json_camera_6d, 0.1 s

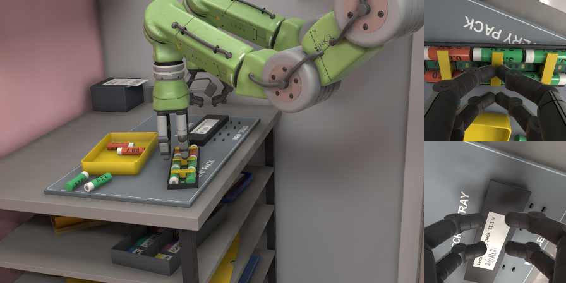R -11 -89 1386, 5 94 32, 100 -5 -2, 19, tips 18 -17 131, 18 18 131, -18 18 131, -18 -18 131. L -74 19 1122, 5 95 32, 0 32 -95, 0, tips 19 7 147, 18 -6 147, -18 -6 148, -18 7 147. Base. Camera 425, -5 -95 -32
{"right": {"position": [-0.011, -0.089, 1.386], "rotation": [0.002, -0.324, 0.946, 0.999, -0.049, -0.019], "gripper": 0.019, "thumb": [0.018, -0.017, 0.131], "index": [0.018, 0.018, 0.131], "middle": [-0.018, 0.018, 0.131], "ring": [-0.018, -0.018, 0.131]}, "left": {"position": [-0.074, 0.019, 1.122], "rotation": [0.999, -0.050, -0.016, 0.001, 0.322, -0.947], "gripper": 0.000, "thumb": [0.019, 0.007, 0.147], "index": [0.018, -0.006, 0.147], "middle": [-0.018, -0.006, 0.148], "ring": [-0.018, 0.007, 0.147]}, "base": [0.000, 0.000, 0.000]}

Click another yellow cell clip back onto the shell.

{"right": {"position": [-0.011, -0.089, 1.386], "rotation": [0.002, -0.324, 0.946, 0.999, -0.049, -0.019], "gripper": 0.019, "thumb": [0.018, -0.018, 0.131], "index": [0.018, 0.018, 0.131], "middle": [-0.018, 0.018, 0.131], "ring": [-0.018, -0.018, 0.131]}, "left": {"position": [-0.073, 0.028, 1.124], "rotation": [0.999, -0.050, -0.016, 0.001, 0.321, -0.947], "gripper": 0.000, "thumb": [0.019, 0.001, 0.144], "index": [0.018, 0.003, 0.143], "middle": [-0.018, 0.003, 0.143], "ring": [-0.018, -0.002, 0.143]}, "base": [0.000, 0.000, 0.000]}
